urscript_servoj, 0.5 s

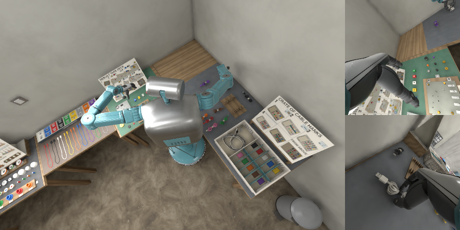R joints 61 46 -89 45 77 -92 163, 381 -516 16, 0 0 -100, -94 -35 0, 16, tips 15 25 124, 16 69 125, 6 43 75. L joints 44 107 -45 133 99 -41 -4, 348 345 308, 0 0 -100, -83 56 0, 96, tips 15 12 123, 21 -106 124, 4 -106 125. Torso joints 375. Base. Camera -427 -126 1450, 40 11 -91, -12 -98 -17
servoj([1.0602, 0.7969, -1.5535, 0.7936, 1.3504, -1.6080, 2.8391]) # right
rq_move(211) # right
set_thumb([0.015, 0.025, 0.124]) # right
set_index([0.016, 0.069, 0.125]) # right
set_middle([0.006, 0.043, 0.075]) # right
servoj([0.7655, 1.8593, -0.7820, 2.3284, 1.7204, -0.7171, -0.0623]) # left
rq_move(0) # left
set_thumb([0.015, 0.012, 0.123]) # left
set_index([0.021, -0.106, 0.124]) # left
set_middle([0.004, -0.106, 0.125]) # left
set_torso([0.375])
set_base([0.000, 0.000, 0.0000])

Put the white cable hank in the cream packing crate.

servoj([1.0607, 0.7981, -1.5537, 0.7956, 1.3502, -1.6079, 2.8402]) # right
rq_move(234) # right
set_thumb([0.015, 0.030, 0.124]) # right
set_index([0.015, 0.065, 0.125]) # right
set_base([0.000, 0.000, -0.0001])
